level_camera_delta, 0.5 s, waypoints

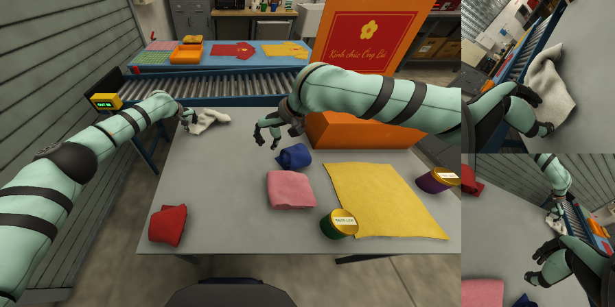R 107 334 312, 13 99 -11, -75 17 63, 25, tips 12 21 104, 18 58 105, 3 58 105. L -177 457 542, -2 100 7, -41 5 -91, 41, tips 13 -13 104, 18 -66 105, 4 -66 105. Base. Head 0 36. Camera 474, 0 77 64, 100 0 0

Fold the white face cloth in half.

R500500500500500500499t501500499i500500500m500500500 L501504502500500500491t500495500i500506500m500505500 B500500500
